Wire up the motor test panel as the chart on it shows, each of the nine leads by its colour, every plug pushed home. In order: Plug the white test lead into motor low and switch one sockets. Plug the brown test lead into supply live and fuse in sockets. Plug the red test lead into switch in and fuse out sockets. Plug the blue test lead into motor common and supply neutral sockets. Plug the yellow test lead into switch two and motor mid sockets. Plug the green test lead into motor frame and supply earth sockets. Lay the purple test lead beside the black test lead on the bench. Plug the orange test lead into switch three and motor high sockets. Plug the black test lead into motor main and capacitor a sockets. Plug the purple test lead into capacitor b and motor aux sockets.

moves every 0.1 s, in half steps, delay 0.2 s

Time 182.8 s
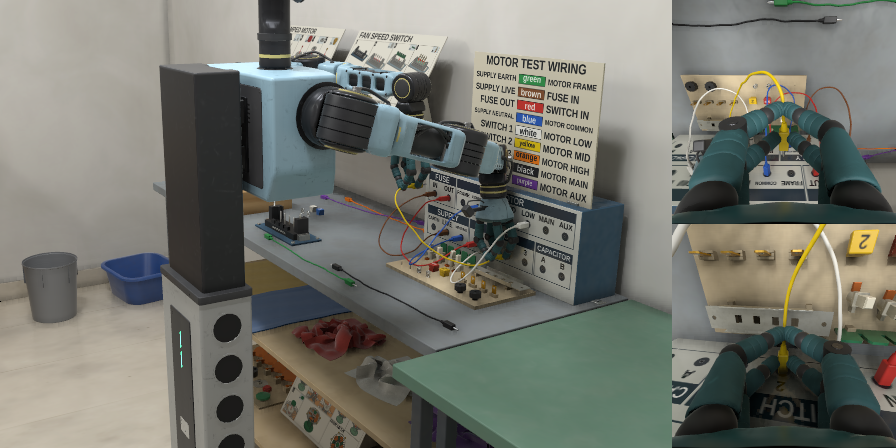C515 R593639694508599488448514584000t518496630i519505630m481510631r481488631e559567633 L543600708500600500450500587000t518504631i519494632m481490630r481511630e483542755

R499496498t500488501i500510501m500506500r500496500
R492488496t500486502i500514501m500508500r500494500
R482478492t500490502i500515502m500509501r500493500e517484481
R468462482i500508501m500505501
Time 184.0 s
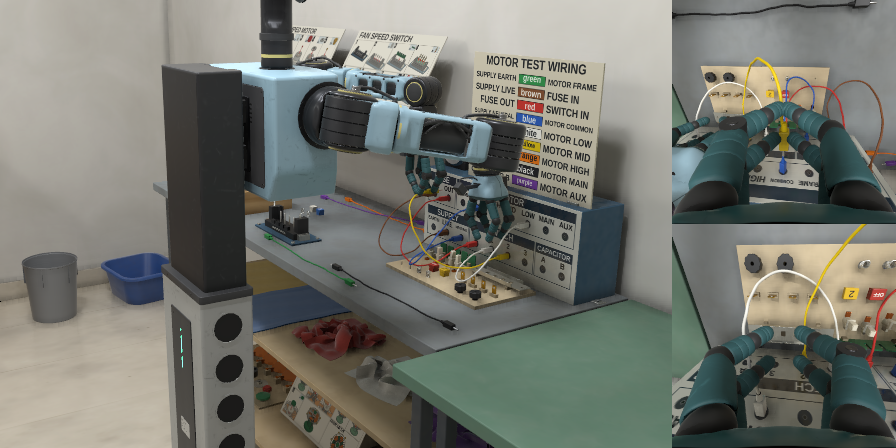C515 R586620678507599493448510585020t518482631i519518631m481518631r481482631e572558606 L554603702505599489450512586000t518504631i519494632m481490630r481511630e488546752

R503418373507502508500e482466375 L613540455471498479500
R502434399505502507500e480472403 L592542473479498484500
R501452427502502506500e483480434 L570542487
R500472460e490490467 L546536498
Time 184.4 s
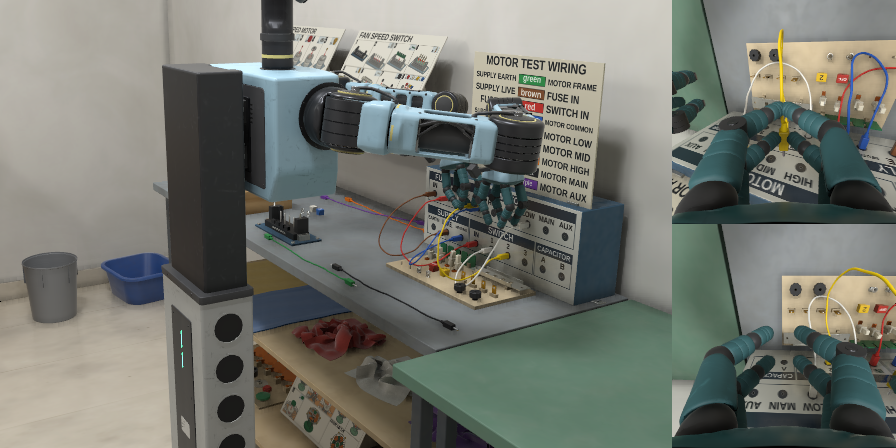C515 R587606656503600499449503586020t518482631i519518631m481518631r481482631e572553581 L576608692516594470452534581000t518504631i519494632m481490630r481511630e498553742

Re496496489 L531526504
L516516503
hold
R496498499500500500500
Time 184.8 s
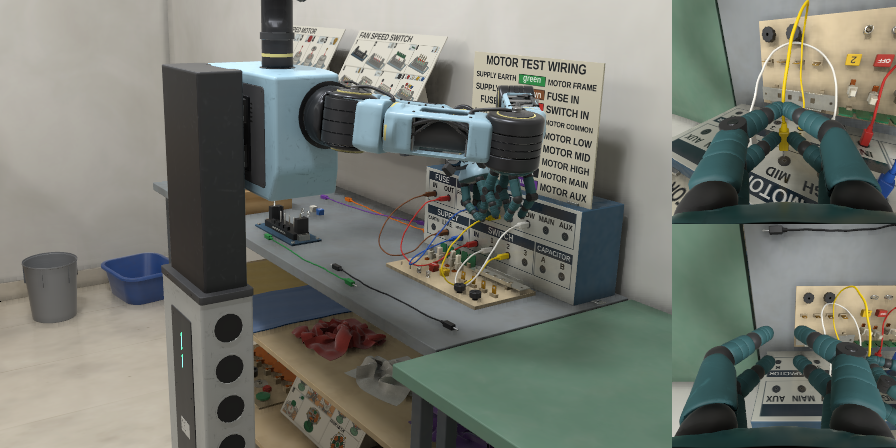C515 R588600646501600500449500586020t518482631i519518631m481518631r481482631e569551572 L586615690520592465453540579000t518504631i519494632m481490630r481511630e502558735

R496498499
L496498501
hold
hold
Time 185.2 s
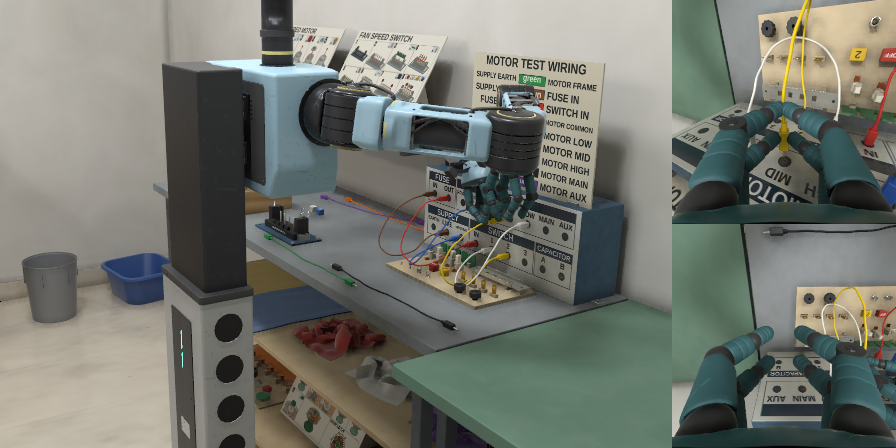C515 R588600646500600500449500586020t518482631i519518631m481518631r481482631e569550572 L587616690521591465453540579000t518504631i519494632m481490630r481511630e503558733

hold
R496498501 L496496501
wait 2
R496498501 L496498501
hold
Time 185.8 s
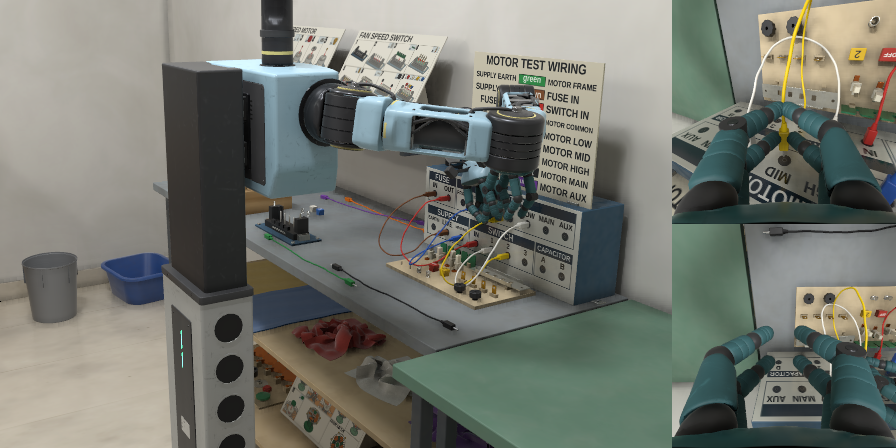C515 R588600646500600500449500586020t518482631i519518631m481518631r481482631e569551572 L587615691521591465453540579000t518504631i519494632m481490630r481511630e503558734

R496498501
hold
L498500501
L501502502
L504504505
L506502506
L507500508
L509500507
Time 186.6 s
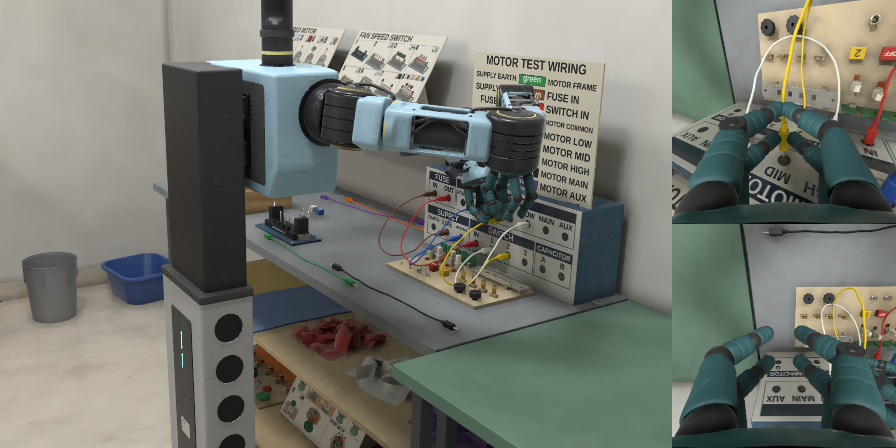C515 R588600646500600500449500586020t518482631i519518631m481518631r481482631e569550572 L588616691521591465453540579000t518504631i519494632m481490630r481511630e503558733

L510498509
L509498507
L506498504
hold
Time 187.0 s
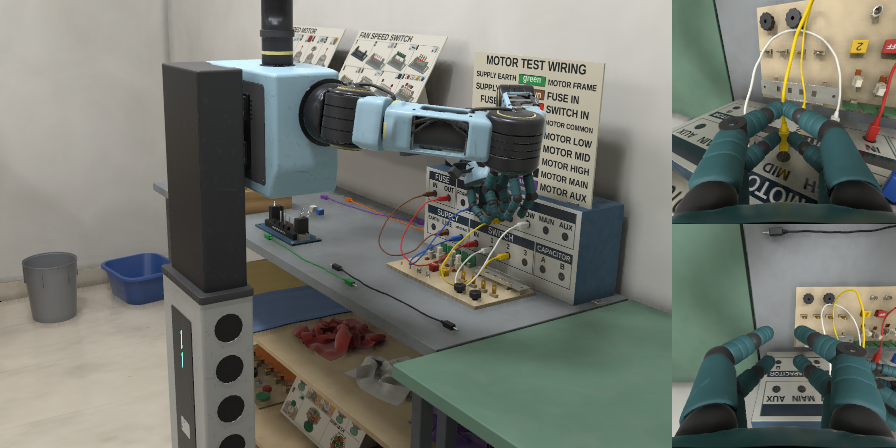C515 R588600646500600500449500586020t518482631i519518631m481518631r481482631e569551572 L590616692521591465453540579000t518504631i519494632m481490630r481511630e504558731

hold
hold
L505500507
L510502509
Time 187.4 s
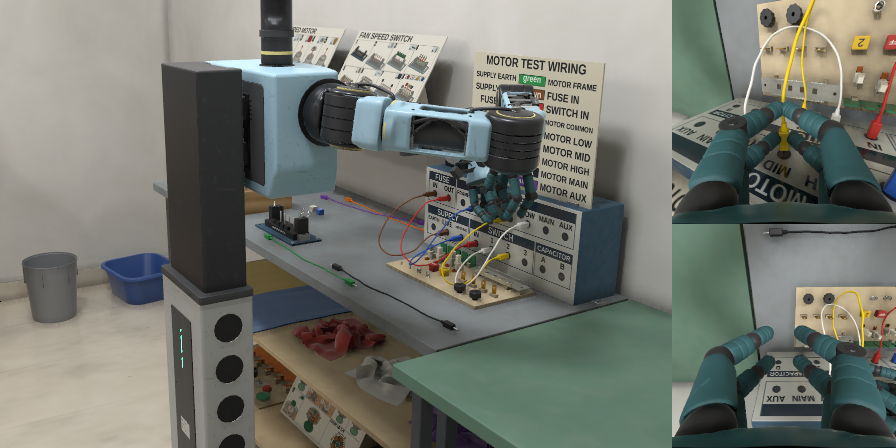C515 R587600646500600500449500586020t518482631i519518631m481518631r481482631e569551572 L590616692521591465453540579000t518504631i519494632m481490630r481511630e505558730

L517502511
L519502512
hold
hold
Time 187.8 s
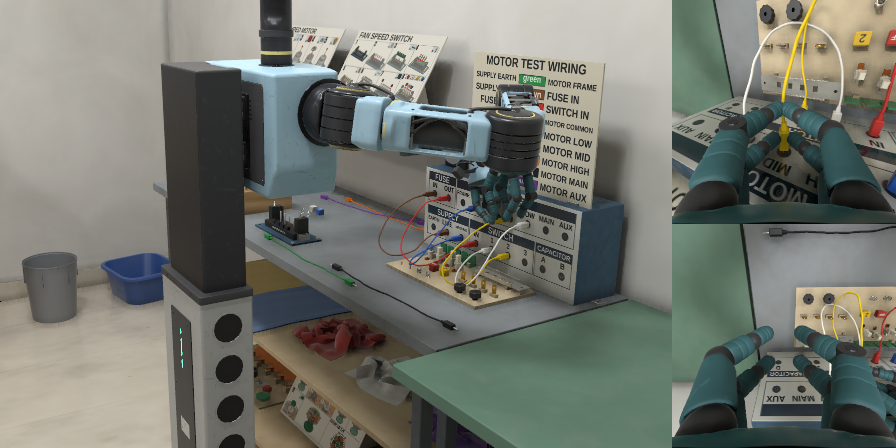C515 R587600646500600500449500586020t518482631i519518631m481518631r481482631e569551572 L592616693520591465453540579000t518504631i519494632m481490630r481511630e506558728

hold
hold
hold
hold
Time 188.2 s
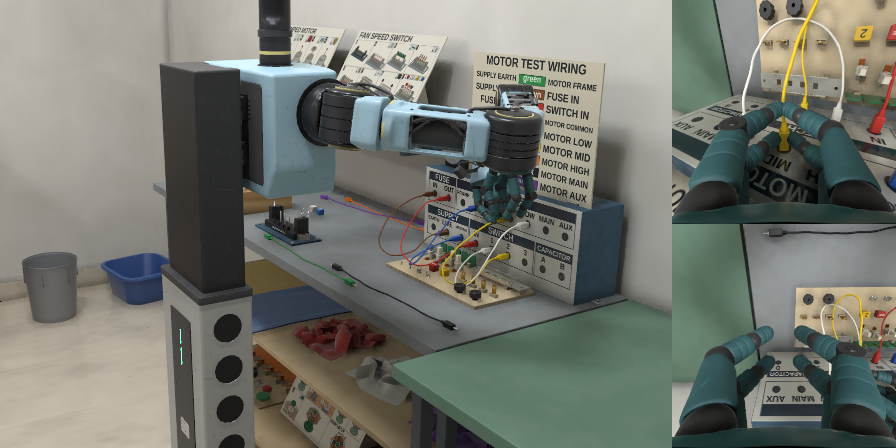C515 R587600646500600500449500586020t518482631i519518631m481518631r481482631e569551573 L593616694520591465453540579000t518504631i519494632m481490630r481511630e507558726

hold
hold
L501500504t500475484i500536473m500533478r500466478
L498500501t500488492i500521486m500520489r500479489
L496500501t500506498i500498497m500501498r500498498
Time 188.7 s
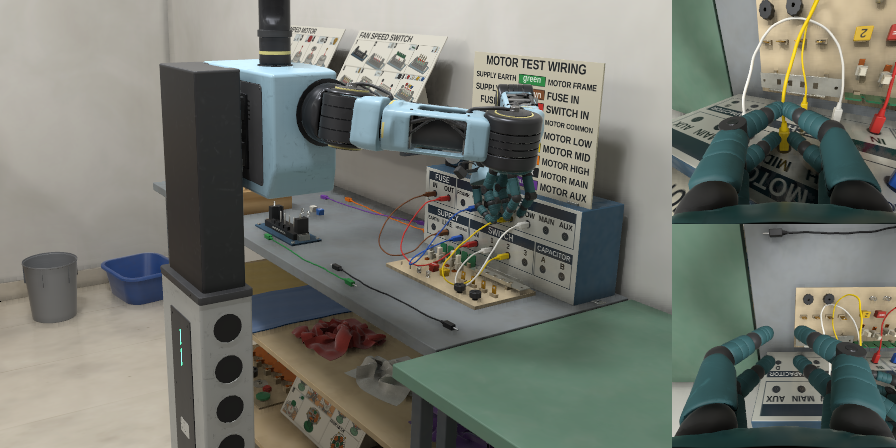C515 R587600646500600500449500586020t518482631i519518631m481518631r481482631e569551573 L593616694520591465453540579000t518504631i519494632m481490630r481511630e507558726

L496498501t500514500i500488500m500493501r500507501
L489490500t500514500i500486500m500492501r500507501
L476480498t500509501i500489501m500493501r500507501
L456464495500498500500i500496500m500497500r500503500
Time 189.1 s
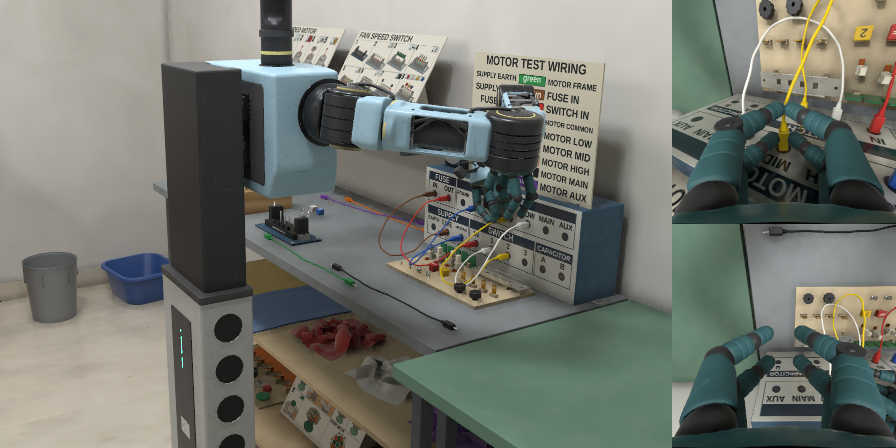C515 R588600647500600500449500586020t518482631i519518631m481518631r481482631e569551572 L593616694521591465453540579001t518510630i519492630m481487630r481513630e506558727

R490498502500504500500 L437450495499494504500m500499500r500501500
R476506504500516500500 L416440490500480511500m500501500e456464571
R457516509500530500500 L397432486500464519500
R426528514500552500500 L377430483501442527500
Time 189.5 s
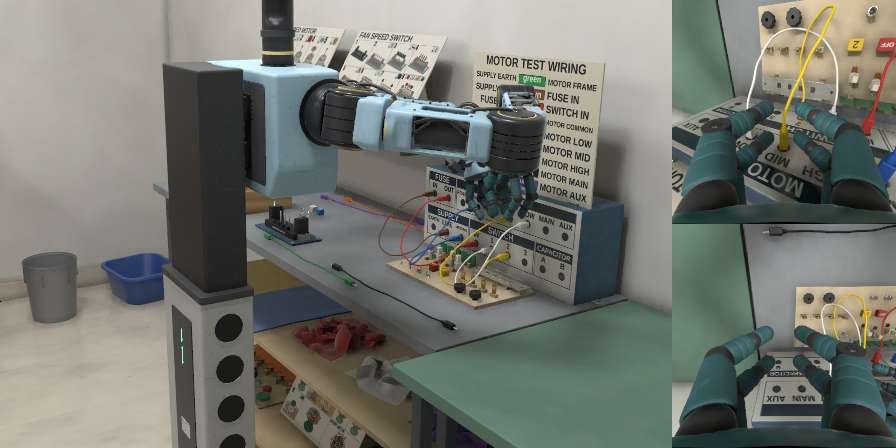C515 R588600646500600500450500586020t518482631i519518631m481518631r481482631e569551572 L588612693521592466452540578020t518519631i519482631m481481631r481519631e503556735

R400538517500570500500 L364428481501428533500
R382546521500584500500 L357430480503418537500
R372550523501592502500 L354430478505412537500e458440536
R370552523501594502500 L354430478507410536500
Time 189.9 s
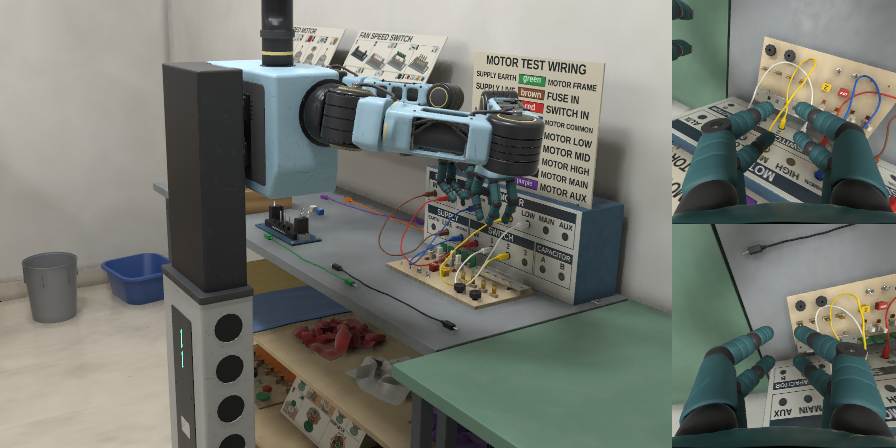C515 R578604648501600500472500596020t518482631i519518631m481518631r481482631e569553572 L570601691519594472429533562020t518519631i519482631m481482631r481518631e494548746

R370554522501596502500 L357430480508410533500
R370552522501596502500e505540549 L356430478509408531500
R370552523501596502500e504544558 L357430480512408528500
R374548522501592502500 L357430480513408525500
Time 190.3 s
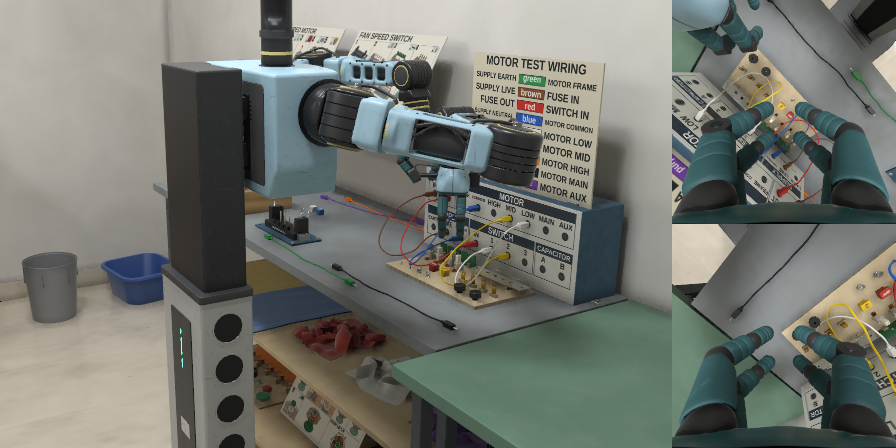C515 R557612652501600500524500597020t518482631i519518631m481518631r481482631e570558577 L547589687512598483403516519020t518519631i519482631m481482631r481518631e487539752

R386546520501584502500 L363434479514412522500
R410534516502566499500 L381444481515424518500
R436524510502546499500 L405454485512440515500e484446491
R463514505502526499500 L440472492508462510500
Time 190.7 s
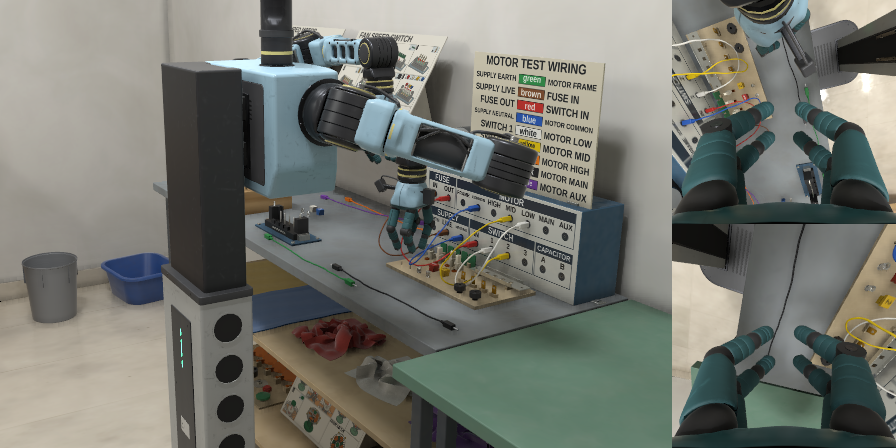C515 R537621656500600499569500572020t518482631i519518631m481518631r481482631e570566587 L524578684506600494405504469020t518519631i519482631m481482631r481518631e482528753

R482506502501512502500 L468484494
L489494498
L497498499501498502500
hold
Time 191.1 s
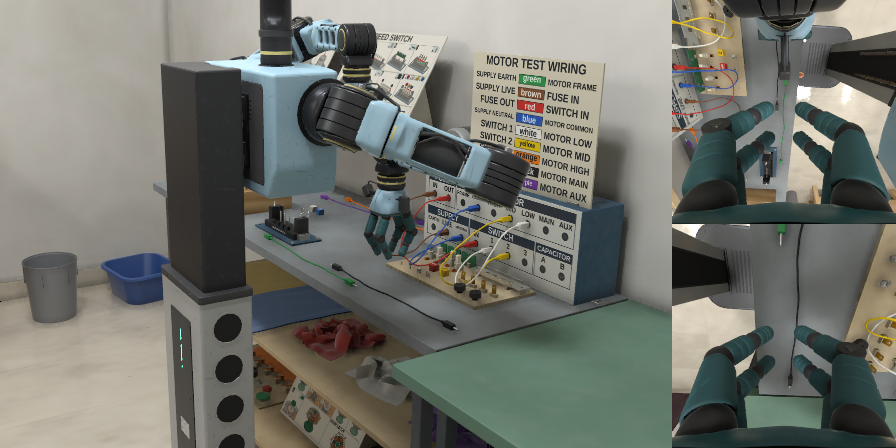C515 R529624657500600500583500556020t518482631i519518631m481518631r481482631e569571593 L511572683501600500417501445020t518519631i519482631m481482631r481518631e480521752

L497500499
hold
hold
R499500498
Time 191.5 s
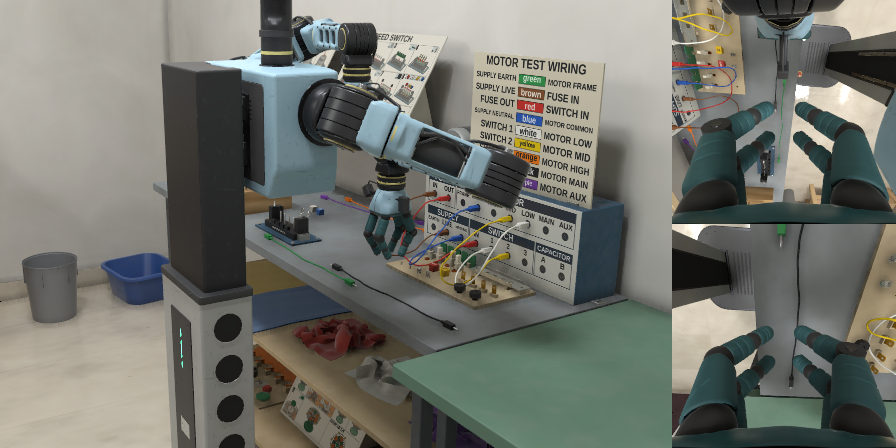C515 R529624657500600500583500556020t518482631i519518631m481518631r481482631e569571593 L511572683500600500417500444020t518519631i519482631m481482631r481518631e480521752

L499500496
hold
R499500498
hold
hold
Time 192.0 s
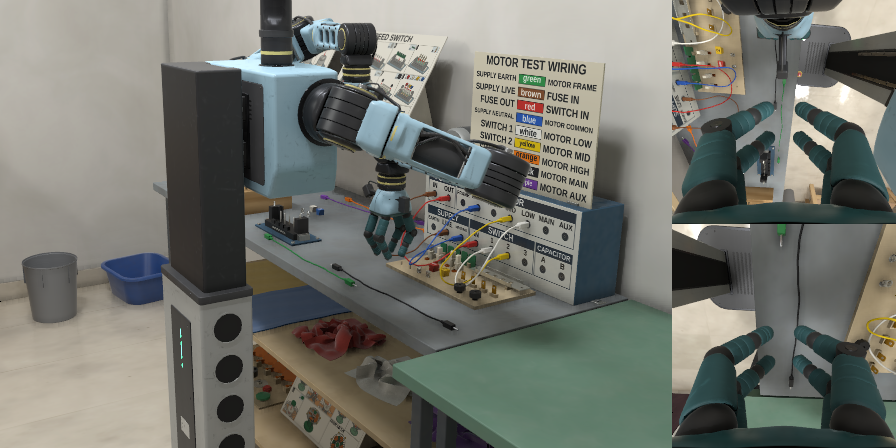C515 R529624657500600500583500556020t518482631i519518631m481518631r481482631e569571592 L511572682500600500417500444020t518519631i519482631m481482631r481518631e480521752

hold
B500503499
B499513497
B498528494
B497542491
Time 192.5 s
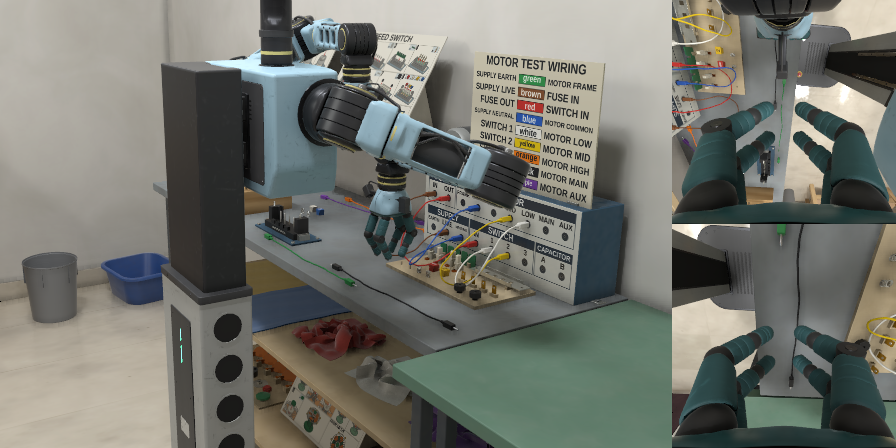C515 R529624657499600500583500556020t518482631i519518631m481518631r481482631e568571592 L511572682500600500417500444020t518519631i519482631m481482631r481518631e480521752

B496552489
B496558488
B496559488
B496556488
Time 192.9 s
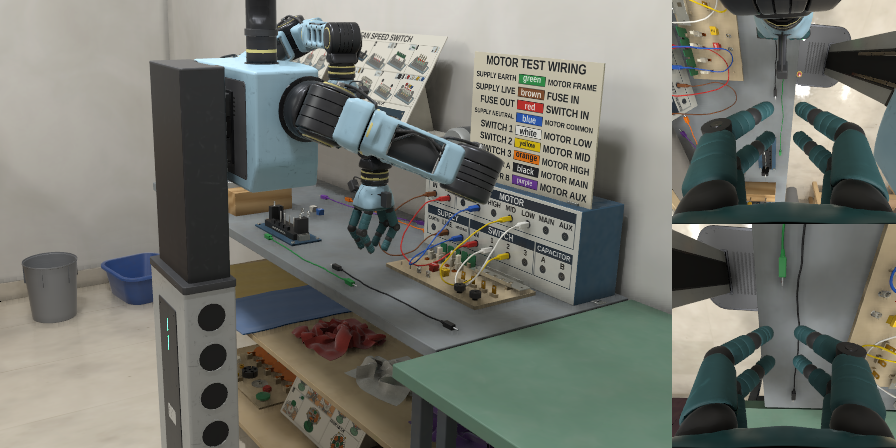C515 R519624671500600500584500554020t518482631i519518631m481518631r481482631e559571603 L502572697500600500416500446020t518519631i519482631m481482631r481518631e473521765

B497550489
B497540491
B498526495
B499511498
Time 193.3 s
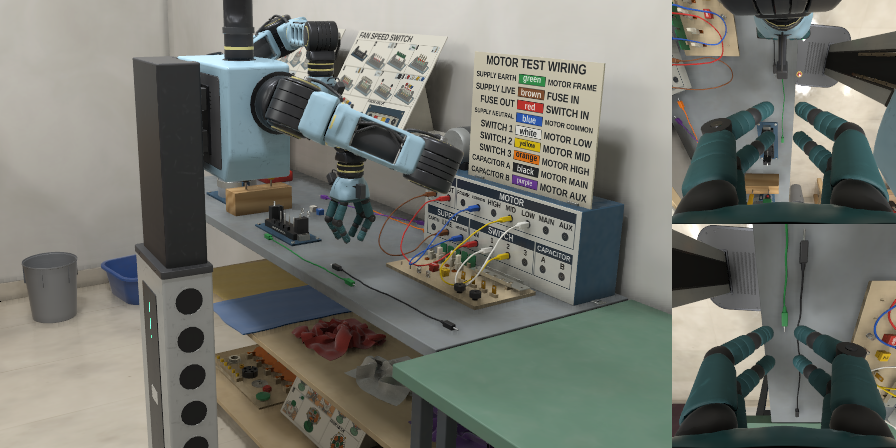C515 R507624688500600500586500551020t518482631i519518631m481518631r481482631e545571618 L491572714500600500414500449020t518519631i519482631m481482631r481518631e466521783

hold
hold
hold
hold
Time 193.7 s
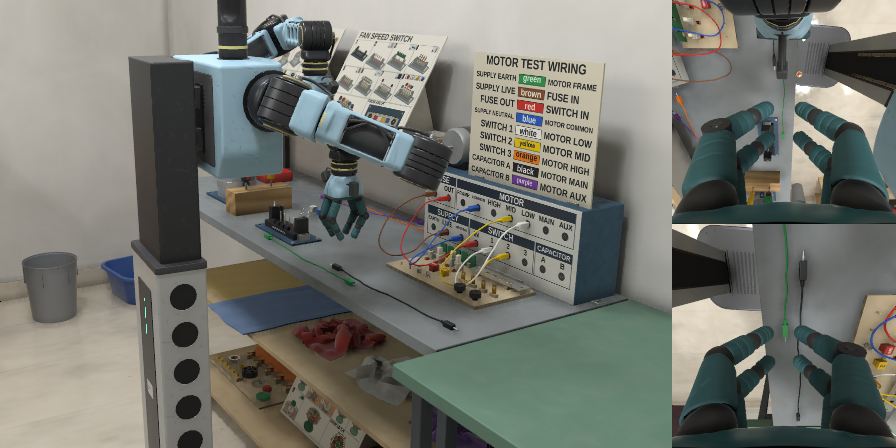C515 R505624691500600500587500550020t518482631i519518631m481518631r481482631e540571623 L489572717500600500413500450020t518519631i519482631m481482631r481518631e464521788

hold
hold
hold
hold
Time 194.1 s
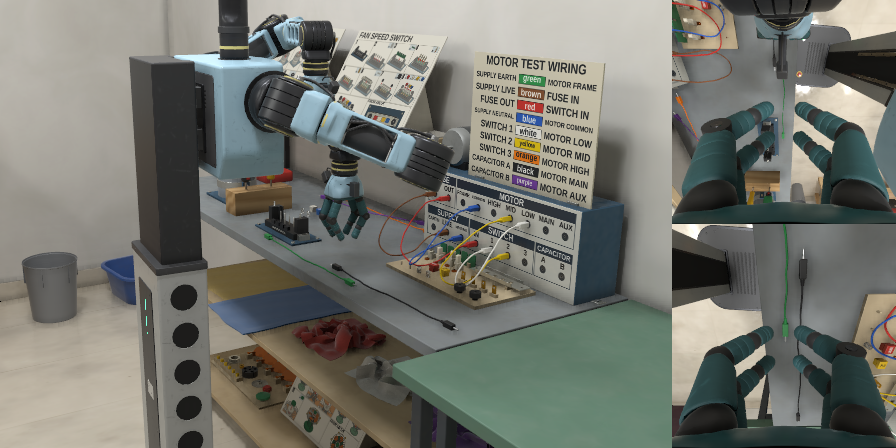C515 R505624691500600500586500550020t518482631i519518631m481518631r481482631e541571623 L489572717500600500413500450020t518519631i519482631m481482631r481518631e463521788

hold
hold
hold
R498518501
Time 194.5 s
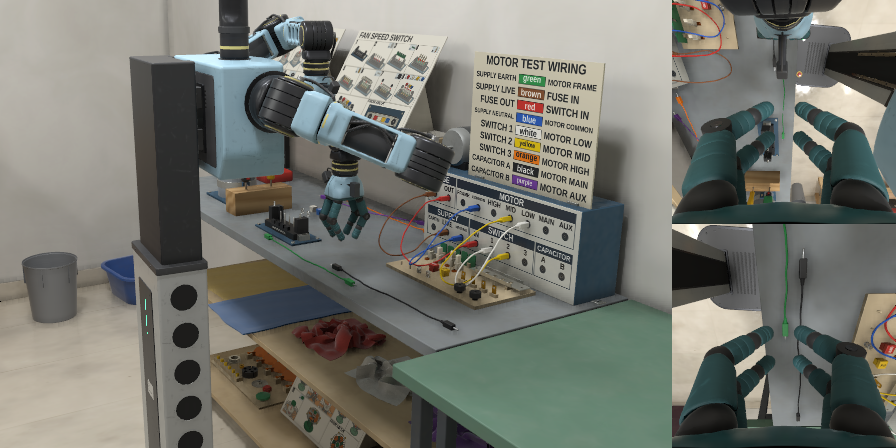C515 R505624691500600500586500550020t518482631i519518631m481518631r481482631e541571623 L490572717500600500413500450020t518519631i519482631m481482631r481518631e463521788

R499540498
R501568497
R501584497
R501592497
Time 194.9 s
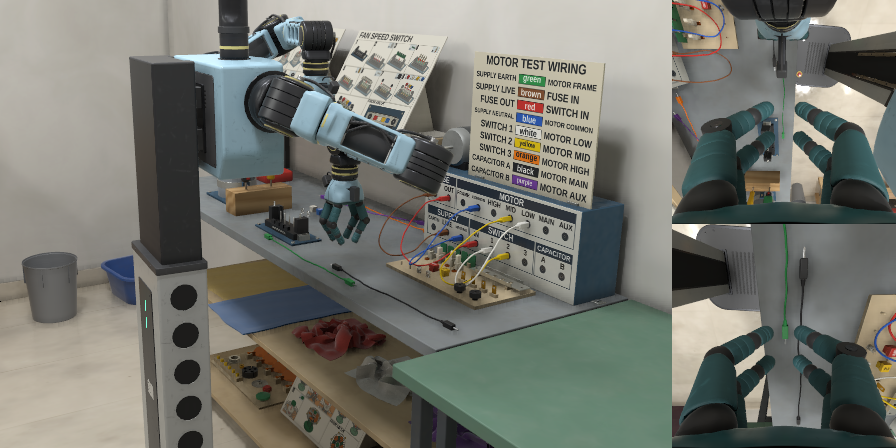C515 R506628691500600500587501550020t518482631i519518631m481518631r481482631e540572623 L489572717500600500413500450020t518519631i519482631m481482631r481518631e463521788

R499590498
R499578498
R497564499
R497544499
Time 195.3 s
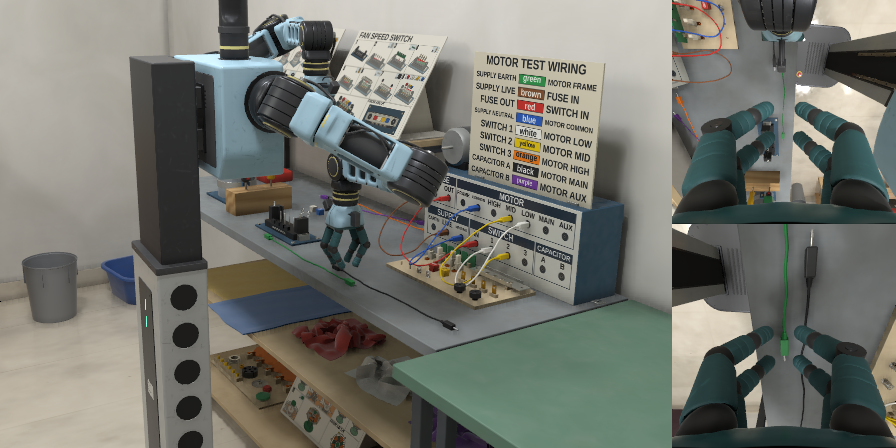C515 R506643691499600499587501550020t518482631i519518631m481518631r481482631e538577622 L489572717500600500413500450020t518519631i519482631m481482631r481518631e463521788

R497530499
hold
hold
hold
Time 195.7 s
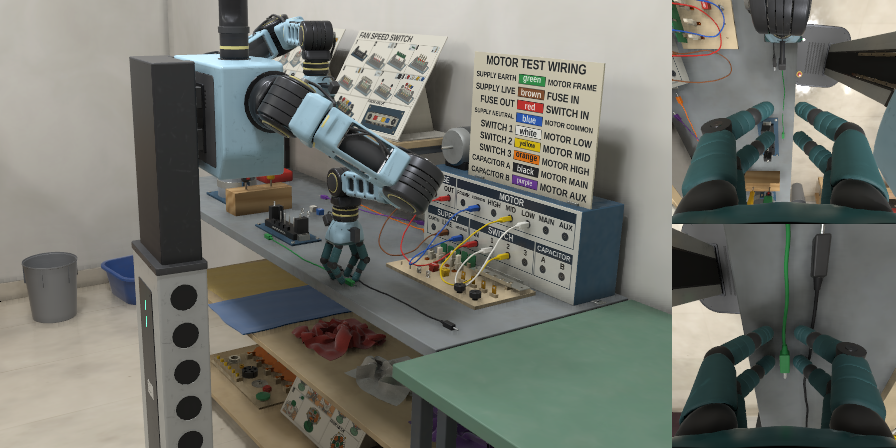C515 R506651691499600500586501550020t518482631i519518631m481518631r481482631e536581622 L489572717500600500413500450020t518519631i519482631m481482631r481518631e463521788

R498502501t500505500i500495500m500495500r500505500e504496505
R498504501
Rt500505500i500495500m500495500
Rt500505500i500495500m500495500r500505500
Rt500505500i500495500m500495500r500505500
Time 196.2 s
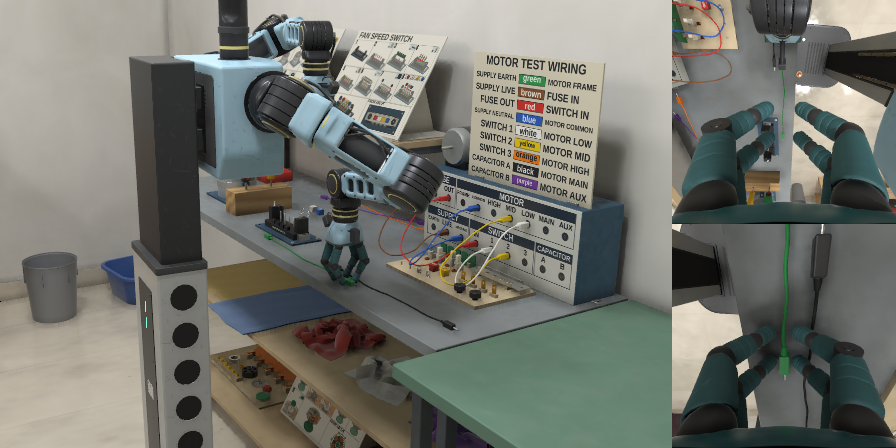C515 R506651691500600500586500550014t518485631i519515631m481515631r481485631e536580622 L489572717500600500413500450020t518519631i519482631m481482631r481518631e463521788

Rt500506500i500495500m500495500r500505500
R497504497500500500500t500506500i500495500m500499500r500499500
Rt500505500i500495500
Rt500505498i500493497m500490497r500510497
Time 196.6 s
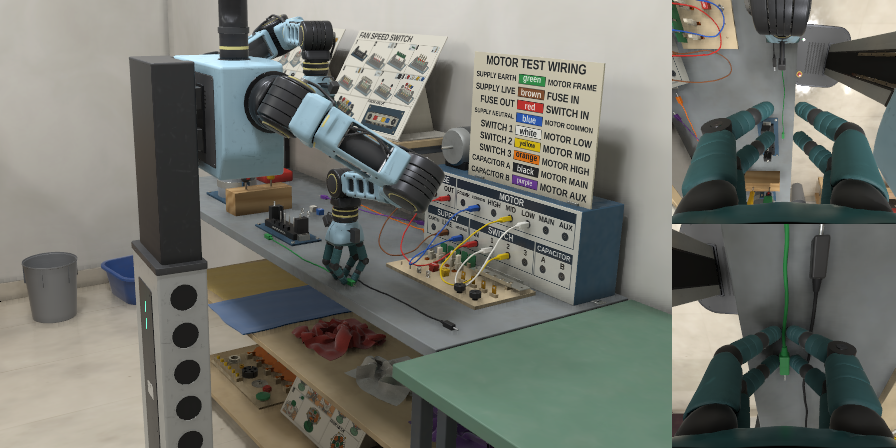C515 R506651691500600500586500550002t518491631i519510631m481513632r481488632e536580623 L489572717500600500413500450020t518519631i519482631m481482631r481518631e463521788

Rt500515492i500478488m500474488r500526488
Rt500523485i500466475m500463476r500537476
Rt500525483i500464472m500460472r500539472
Rr500538472
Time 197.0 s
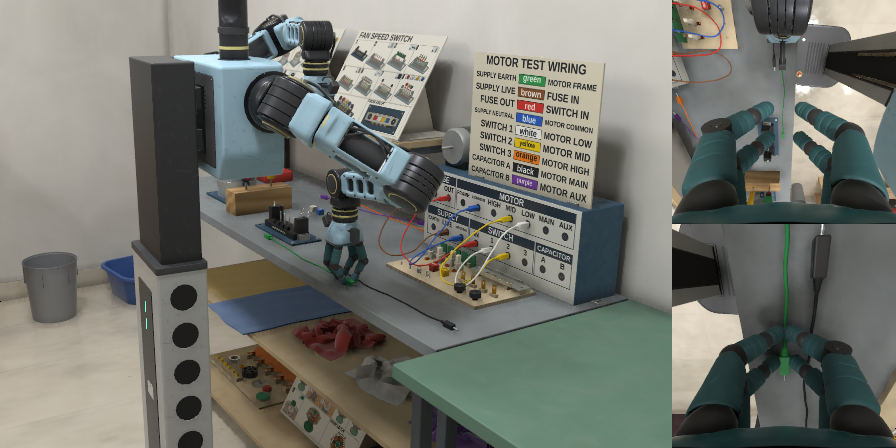C515 R506651691500600500586500550000t518495631i519507631m481513631r481490631e536580622 L489572717500600500413500450020t518519631i519482631m481482631r481518631e463521788

hold
Rt500523485
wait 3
R497498499
R497490499
R496478499
R496466501
R497458503
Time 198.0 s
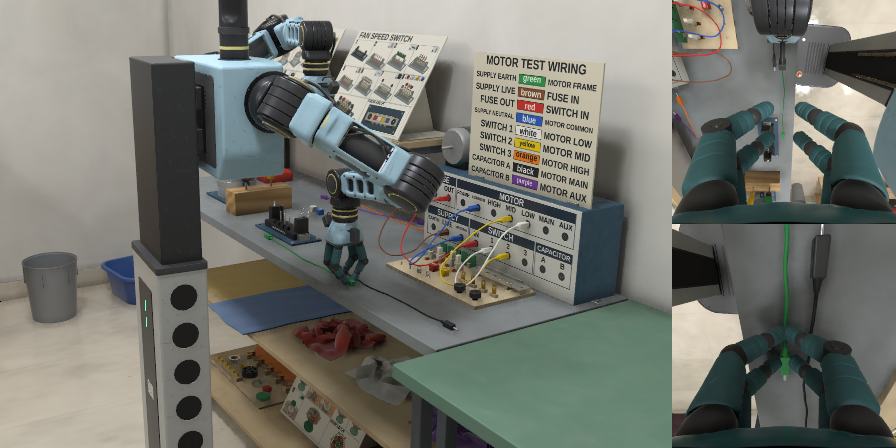C515 R506651691500600500586500550000t518496630i519506630m481512631r481491631e536580622 L489572717500600500413500450020t518519631i519482631m481482631r481518631e463521788

R497456503
R496468501
R498482501
hold
